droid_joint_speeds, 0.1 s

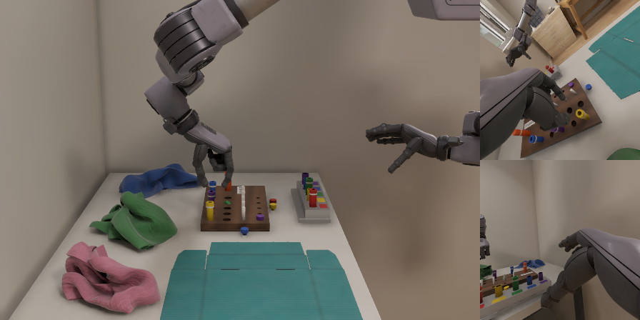R joints 16 -7 59 91 -66 -66, 489 61 132, -6 89 -44, 70 35 62, 96, tips 15 -12 123, 26 105 124, 5 106 125, -16 106 122, -40 102 103. L joints -16 57 90 97 -72 -99, 301 477 107, 6 -2 -100, -7 100 -2, 16, tips 15 -25 124, 22 -68 126, 5 -44 74, -11 -40 66, -27 -37 60. Torso joints 708. Base. Camera -1129 424 533, 97 0 -25, 0 -100 0

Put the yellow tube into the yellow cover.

[0.00, 0.00, 0.00, 0.00, 0.00, 0.00, 0.00, 0.000, 0.000, 0.000, 0.000, 0.000, 0.000, 0.000, 0.000, 0.000, 0.000, 0.000, 0.000, 0.000, 0.000, 0.000, 0.09, -0.09, -0.15, -0.10, -0.14, -0.03, 0.84, 0.000, 0.000, 0.000, 0.000, 0.000, 0.000, 0.000, 0.000, 0.000, 0.000, 0.000, 0.000, 0.000, 0.000, 0.000, 0.000, 0.000, 0.000, 0.00]
